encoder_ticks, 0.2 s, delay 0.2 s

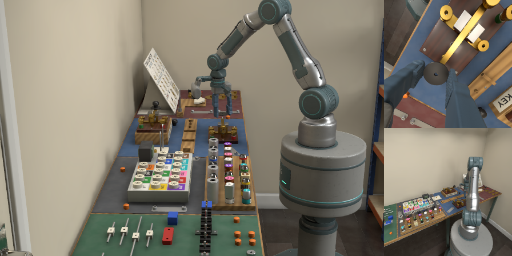R joints 46 27 110 0 43 33, 381 -368 839, 0 -1 -100, 98 19 0, 48. Torso joints 63. Base. Camera 793 2131 1626, -11 -94 -32, -99 12 -1
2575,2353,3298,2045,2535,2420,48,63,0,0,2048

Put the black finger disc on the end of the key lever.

2575,2360,3302,2045,2524,2426,43,63,0,0,2048
